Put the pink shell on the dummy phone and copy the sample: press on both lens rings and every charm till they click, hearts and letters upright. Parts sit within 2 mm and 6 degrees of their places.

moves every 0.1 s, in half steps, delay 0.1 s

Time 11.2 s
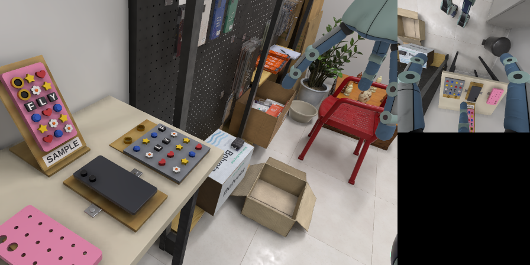C537 R561543339500600501427501431142t500418647i571541647m429541647e643455331

hold
B503502500
B510509500
B519517500
B527524500
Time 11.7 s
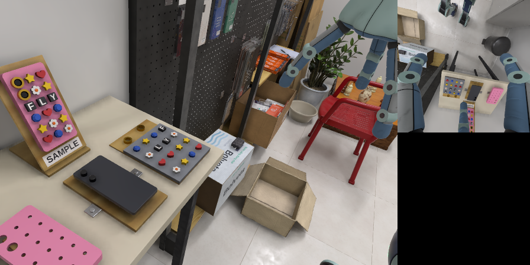C537 R558542339499600501427500431142t500418647i571541647m429541647e641455331

B532529500
B535531500
B534529500
B530526500
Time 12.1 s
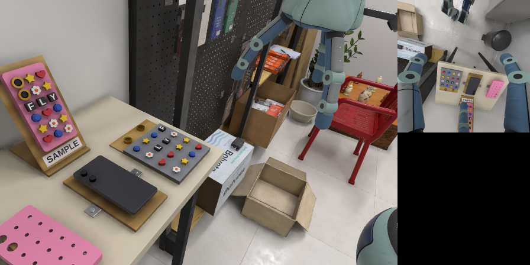C537 R539543341500600501427501431142t500418647i571541647m429541647e624455333

B522520500
B514512500
hold
hold
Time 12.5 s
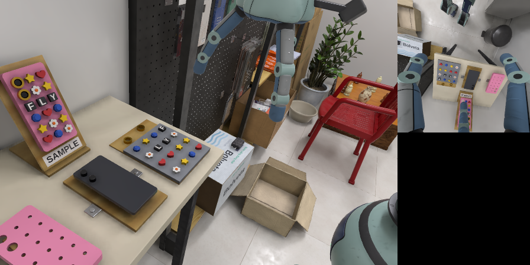C537 R526543342500600501427501431142t500418647i571541647m429541647e610455334

hold
hold
hold
hold
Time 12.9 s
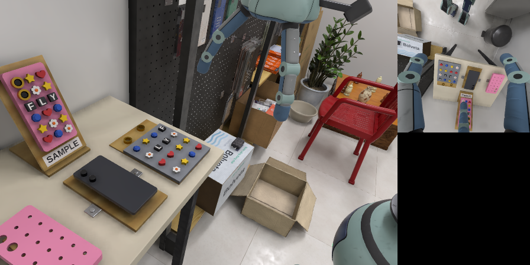C537 R528543342500600501427501431142t500418647i571541647m429541647e611455334

hold
hold
hold
R486510501500506500500
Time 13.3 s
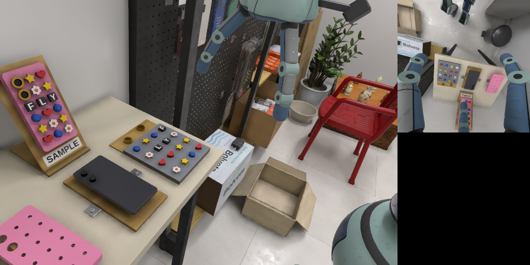C537 R528543342500600501427501431142t500418647i571541647m429541647e610455334

R471522501498512499500
R454536498498518499500
R442544499500524500500
R434550499500528502500
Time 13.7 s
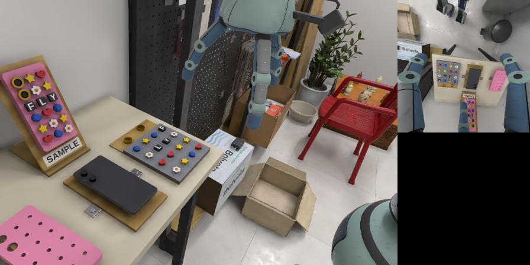C537 R520548342501600500420500440142t500418647i571541647m429541647e603456335

R432552498500530502500
R436548497500528500500
R441544495500524500500
R456534496500518502500
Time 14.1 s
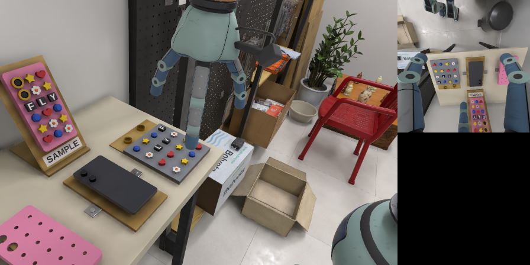C537 R506559341501600500409501458142t500418647i571541647m429541647e586460336

R472522496500512502500
R487510499
hold
R500500500
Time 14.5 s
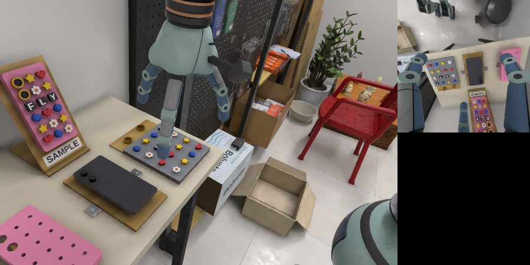C537 R501563341500600500407500464142t500418647i571541647m429541647e579463336

hold
hold
R488506491500504500500t500503501i496498502m504498502
R471516480500506500500t500515504i480489506m520489506
R453528468500510500500t500505502i493496503m507496503
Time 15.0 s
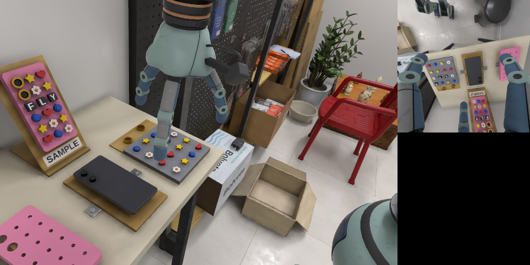C537 R499564339500600500406500466142t500420647i569540648m431540648e578464336

R441534460500512500500t500516503i478487504m522487504
R436540456500514500500t500499499i502501499m498501499
R436546456500514500500t500511501i486492501m514492501
R436550456500516502500t500489496i515509494m485509494
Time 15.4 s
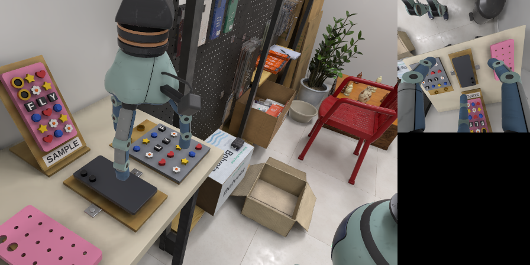C537 R485573329501600500403501476113t500432650i554531652m446531652e562473333

R438552457499516502500i514508495m486508495
R441556458499516502500
R444558462500514500500
R446562463500514500500
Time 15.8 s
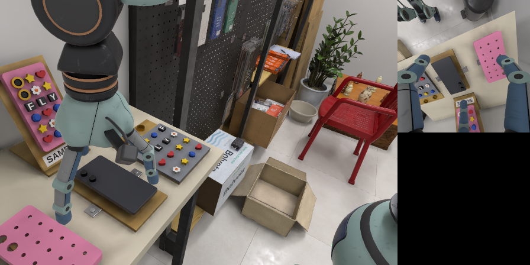C537 R473583321501600500401501487138t500422647i566538647m434538647e552481329

R450564464500514502500
R458558469500514502500
R463552476499512502500
R473540482499508502500
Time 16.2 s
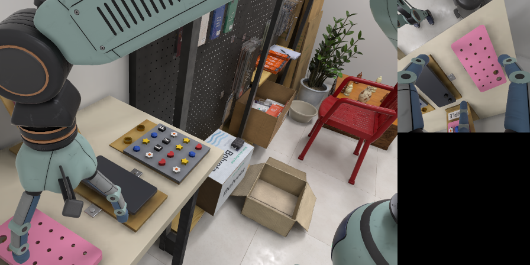C537 R462597314501600500400501498140t500422646i568539647m432539647e539497324

R483526488500504502500
R492512494
R500504498500502500500
hold
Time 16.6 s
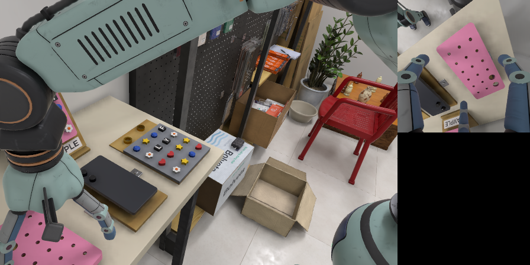C537 R460601312500600500400500500140t500422646i568539647m432539647e537500323

hold
hold
R494502499500496500500
R489502496500492500500
R489502496500492500500
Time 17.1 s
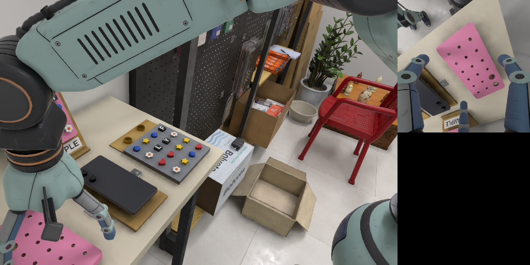C537 R459601312500600500400500500140t500422646i568539647m432539647e536500323

R491502496500494500500
hold
hold
hold
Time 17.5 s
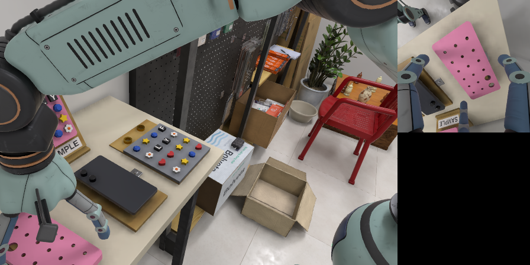C537 R458601311500600500400500495140t500422646i568539647m432539647e535503322

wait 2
R498510500500498500500t500514500i490494500m510494500
R498520500
R498526500i491495500m509495500
R500524500t500505500i491495499m509495499
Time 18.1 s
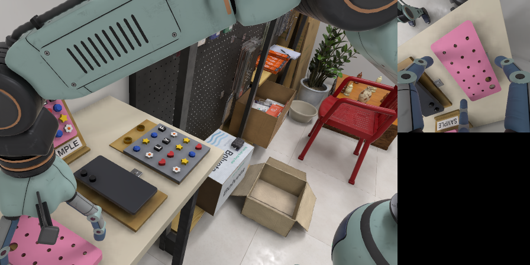C537 R457603311500600500400500494121t500432647i560535647m440535647e535504322

R500514500t500503500i491495499m509495499
R500504500t500504500i496498500m510494500
Rt500500501i499499500m501500500
Rt500498501i493497501m505498501
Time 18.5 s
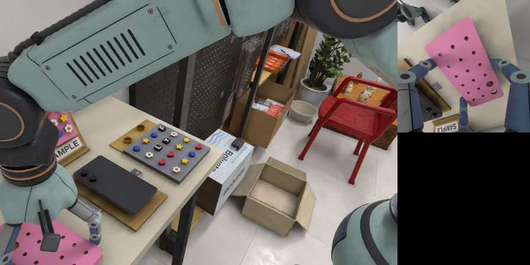C537 R457607311500600500400500494108t500437647i555531646m447530646e534505322

Rt500501501i488494501m510496501
hold
Rt500506500i486493500m513495500
R500498500
R500490500m512496500
R500480502
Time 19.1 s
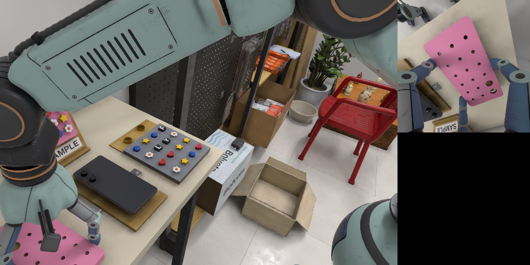C537 R457607311500600500400500494106t500438647i554529646m448527647e534505322

R503472505i486495500
R507468513
R515474527500502500500m512497500
R523484544500504500500
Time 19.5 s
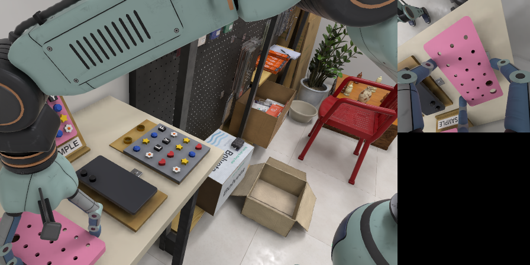C537 R458601312500600500400500494105t500438647i554530646m448527647e536502323

R530494559500504500500
R536498565500504500500
R533498560500504500500m513498500
R526498549500504500500
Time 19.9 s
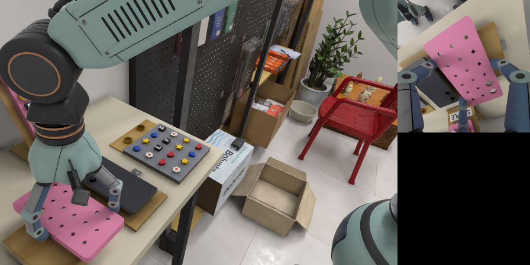C537 R464599324500600500400500497105t500438647i554530646m448527647e540495329

R519500537
R511500522
R506500509
hold
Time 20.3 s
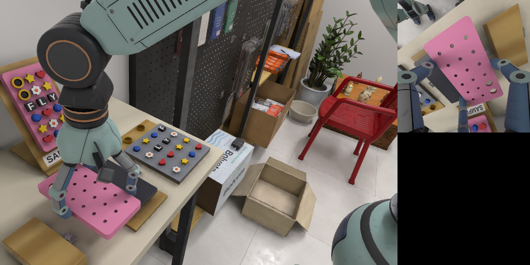C537 R468599332500600500400500499105t500438647i554530646m448528647e543492333

R500500500
R500500500500502500500m513498500
hold
hold
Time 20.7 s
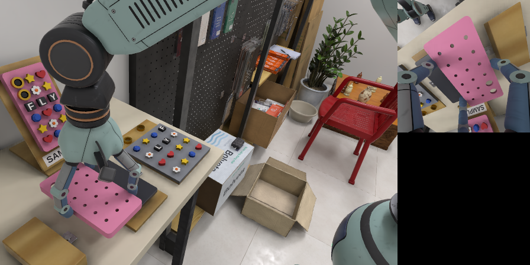C537 R469599333500600500400500500105t500438647i554530646m449528647e543492334

R507500513502500500500
R513500528506500499500
R520502542508500498500
R525506552510500498500
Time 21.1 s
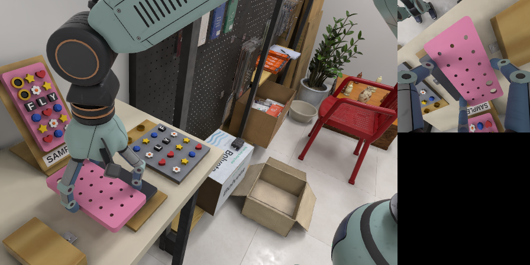C537 R471599337500600503400500500105t500438647i554530646m449528647e543491334

R524508548510500498500t500503500
R519508537508500498500
R511512522
R504512509502500500500i485495500m513498500
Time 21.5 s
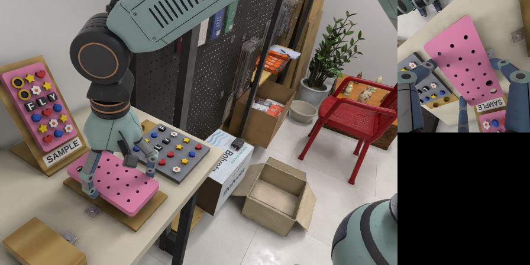C537 R475601346502600509400502500106t500438647i554530646m449528647e545489337

R500510502
R498506500
R499504504
R498502509
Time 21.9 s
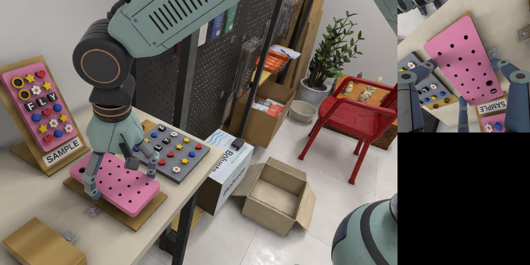C537 R475603347502600509400502500106t500438647i554530646m449528647e545490338

R498500509
R499500506
R499504504498500500500
R499510502496500501500i485496500
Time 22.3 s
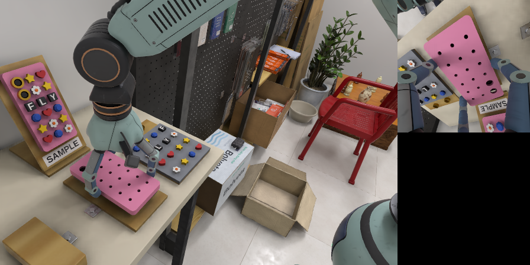C537 R475603348502600509400502500105t500439647i555530646m449528647e544491339

R500512502492500500500
R500512502490500500500t500504501i486494501m510495500
R500510500490500500500
R500508500492500502500t500503500
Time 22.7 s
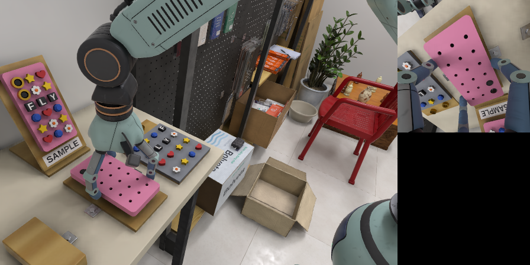C537 R475606348502600502400502499105t500439647i555529646m449527647e543492341

R500504500494500501500m511497500
Rt500504500
hold
hold
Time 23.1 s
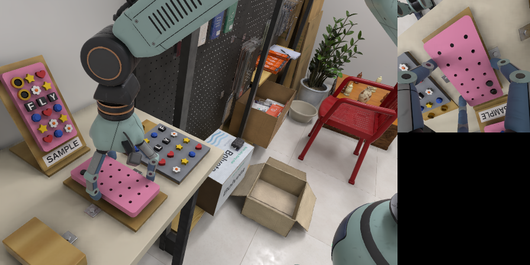C537 R475607348501600499400501499104t500439647i555529646m449526647e544492342

Rt500502501i488495501m510498501
Rt500496501i495499502m502503502
Rt500488501i502503502m495507502
Rt500482499i513510500m484513500
R500502500t500485499i512509500m482513499
Ri510507499m486508498
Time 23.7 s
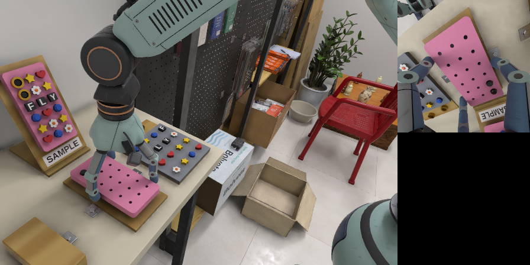C537 R475607348501600499400501499121t500427648i558533648m443533649e544492342

Rt500498500i506504499
Rt500498499i504502499
hold
R500494500t500512500i490494500m510495500
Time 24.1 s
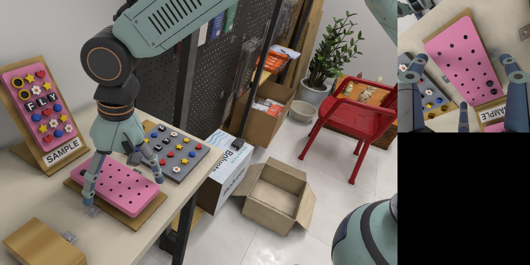C537 R475607348501600499400501499142t500418647i570541647m429541647e543492342

R500486500502500501500t500513500
R501474504t500511500i490495500m509495500
R501462512500496502500t500507499i491495499m508495499
R499466523500490500500t500505499i491495499m508495499
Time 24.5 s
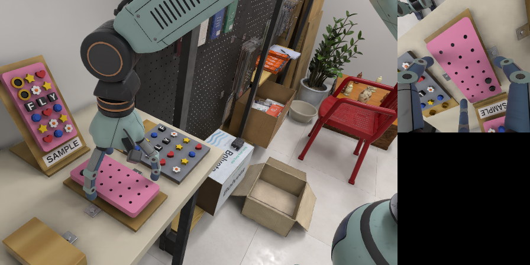C537 R475604348500600500400500499124t500431647i560535647m439535647e545491341

R498480533500486500500t500505500i491494500m509495500
R495494538500482500500t500506500i490494500m510494500
R496500542500480500500t500507500i489494500m510494500
R496502544500480500500t500508500i490494500m510494500
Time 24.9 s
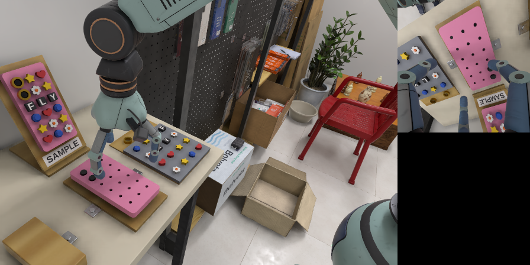C537 R474599355500600500401500489103t500437647i550529647m449529647e547489344

R496500544500482500500t500508500i490494497m510494499
R496500544500482500500t500508500i490494492m510494494
R496500544500480500500t500508500i490494489m510494490
R496502544500480500500t500508500i489494489m511494487
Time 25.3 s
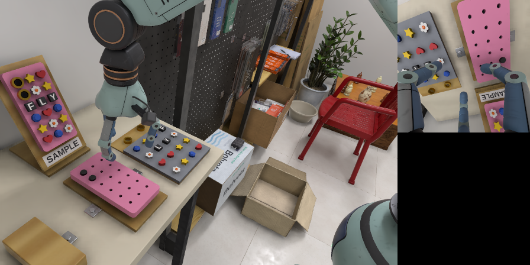C537 R473599366500600500404500473072t500448647i534520642m464521644e546492349

R496504544500482500500t500512494i490494493m510494491
R496512544500482502500t500512491i491495497m510494495
R496526544500480502500t500512489i497498499m503498499
R495536540502482500500t500512491i497498500m504498500
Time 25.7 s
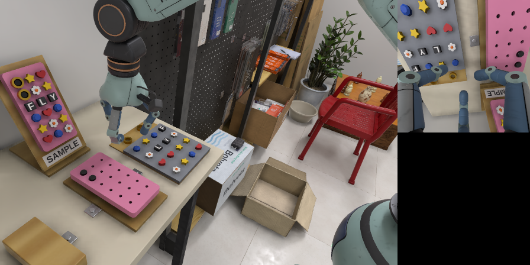C537 R473600374500600500408500461048t500461642i524514633m475514633e545495353

R496538536502484500500t500509495m502499500
R498534527500488500500t500507498
R500528516500492500500t500500501i496498498m504498498
R500518510t500503499i487493492m514492492
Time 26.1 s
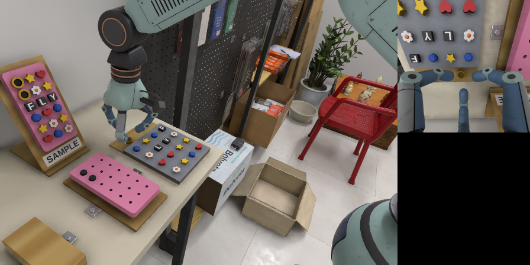C537 R472608382501600500413500450035t500473633i521512633m478512633e542501357

Rt500502499i500501500m501500500
Ri504502502m497502502
Ri507504504
hold
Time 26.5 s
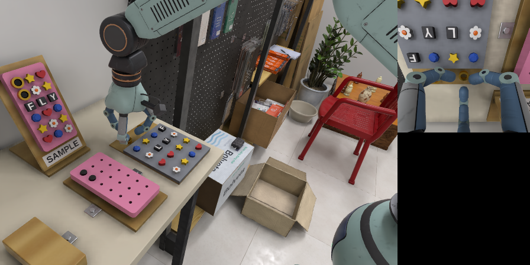C537 R472610383501600500414500449027t500475633i518511631m483510631e542503358

hold
R500508498t500506500i496497500m504497500
R500516498m504497500
R500516500i496497500m504497500
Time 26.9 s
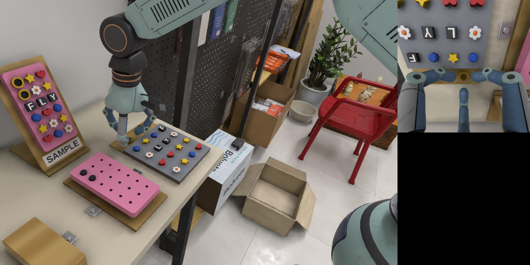C537 R472611383500600500414500449031t500477633i520512633m480512633e542503358

R500512500t500504500i495498500m504498500
Ri495498500m504498500
Rt500503500i495498500m505498500
Rt500504500i496497500m504498500
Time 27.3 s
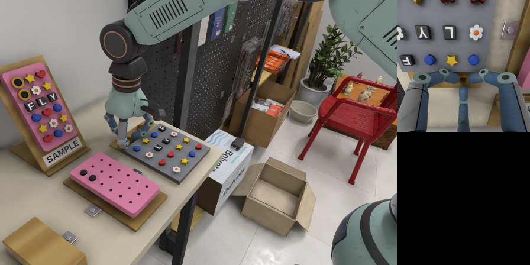C537 R472613383500600500414500449017t500483633i514508633m486508633e541505358

Rt500504500i496497500m502499500
R502502500t500502498i496497497m504498497
Rt500505495i492495493m508495493
Rt500507494i489493490m512493491
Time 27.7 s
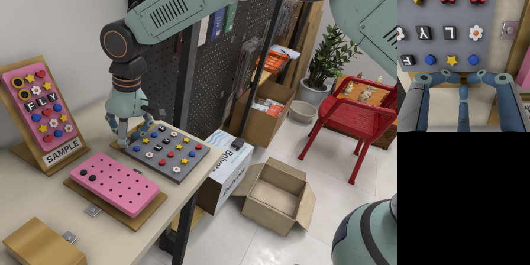C537 R472613383500600500414500449015t500484633i513508634m487508633e541504358

R500500500
R500492500
R500480498
R496462484500506500500
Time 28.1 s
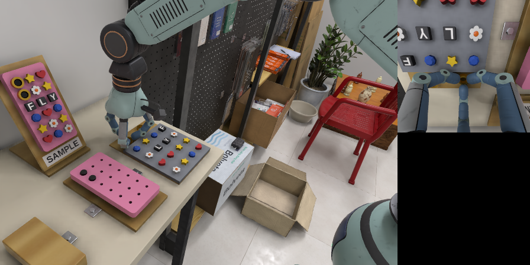C537 R472613383500600500414500449015t500484633i513507633m487507633e541504358

R490450467500512500500
R485448446500520500500
R483456430500526500500
R481472420500530500500
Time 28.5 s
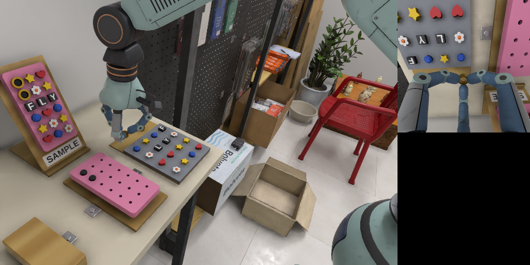C537 R470603376500600500410500457015t500484633i513507633m487507633e543499354

R481488418500532500500
R480498416500532498500
R480500416500532498500
R483502426498528500500
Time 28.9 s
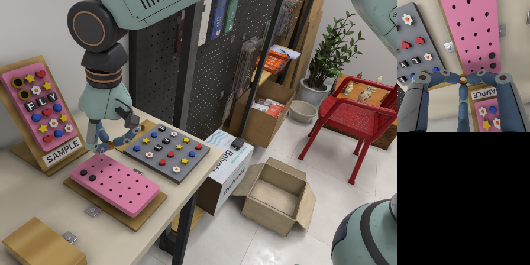C537 R466599358500600501402500479015t500484633i513507633m487507633e542496345

R486502440498524500500
R490504457500516500500
R494504473500510500500
R497504488
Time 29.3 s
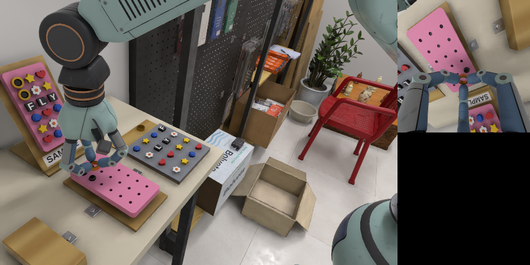C537 R463600345500600500400500496015t500484633i513507633m487507633e540497339

hold
R500500500
hold
hold
R500508500
